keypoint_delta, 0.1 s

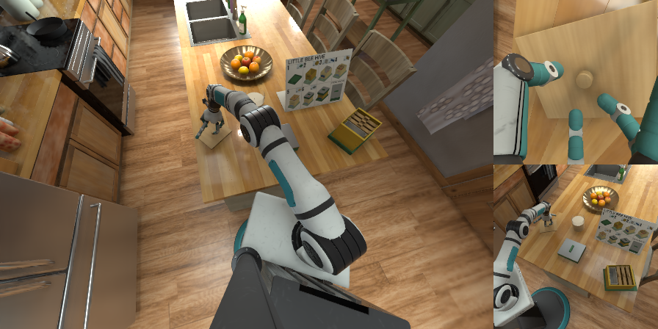R -206 798 609, -25 97 -6, 92 21 -34, 54, tips 0 -35 147, 112 -37 129, 21 28 146, -21 28 147, -112 -37 130. Base. Camera 859, 0 91 42, 100 0 0

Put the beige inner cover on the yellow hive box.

R481499497529517502546498514t500500500i500500500m500500500r500500500l500500500 B500500500
